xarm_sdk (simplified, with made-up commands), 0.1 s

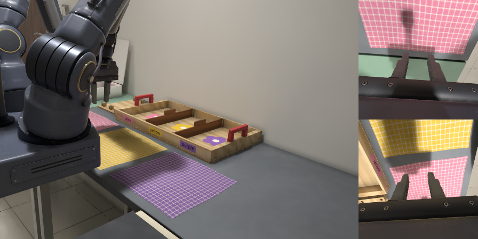R 329 104 905, 1 10 -99, -100 7 0, 36. L 301 356 854, 0 10 -100, -100 0 0, 36. Base. Camera -217 -819 1192, 68 66 -31, 71 -70 6
right.set_servo_cartesian([329.5, 104.4, 904.5, -179.9, 5.7, -93.9])
right.set_gripper_position(276)
left.set_servo_cartesian([300.9, 355.9, 853.7, 179.9, 5.5, -90.0])
left.set_gripper_position(277)
base.move(0.0, 0.0, 0.0)

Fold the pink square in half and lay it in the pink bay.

right.set_servo_cartesian([308.8, 137.6, 871.3, -180.0, 5.7, -90.3])
base.move(0.1, 0.0, 0.0)
